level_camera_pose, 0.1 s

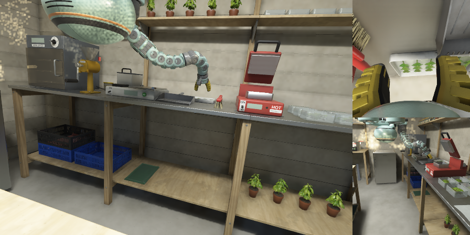R 186 36 1226, 17 82 55, -97 4 23, 60. Camera 1008, 2 20 98, 100 -8 0
R546509556517582555403504523060

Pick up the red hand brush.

R556506551532580551406520527061
